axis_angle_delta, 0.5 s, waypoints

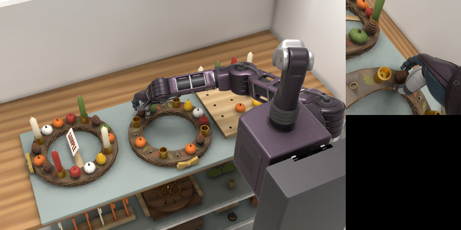R 564 187 928, 1 4 -100, 97 26 2, 43, tips 12 12 104, 20 68 105, 5 67 105, -8 35 48, -18 34 45. Base. Camera -514 516 2074, 64 -27 -72, -40 -92 -1

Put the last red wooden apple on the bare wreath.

position: 0.0 -0.8 3.9; gripper: 4.4; thumb: 0.0 -0.2 0.0; index: 0.0 -0.2 0.0; middle: 0.1 0.0 0.0; ring: 0.0 -0.1 0.5; little: 0.1 -0.1 0.5
base: 0.0 0.0 0.0
